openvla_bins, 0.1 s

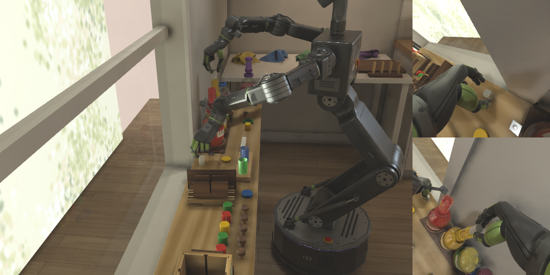R 35 -310 1759, 3 90 43, -96 15 -24, 16, tips 16 29 125, 23 60 125, 6 58 126, -10 43 56, -22 42 51. L -22 61 1626, -6 85 52, 68 -34 65, 44, tips 15 -17 125, 23 -76 126, 6 -76 125, -10 -41 66, -21 -39 60. Base. Camera 825, -4 -90 -44

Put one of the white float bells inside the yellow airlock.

129 136 132 128 128 128 41 128 125 128 128 130 128 128 130 128 128 128 128 128 128 128 129 132 131 128 128 128 93 128 127 128 128 129 128 128 129 128 128 128 128 128 128 128 128 128 128
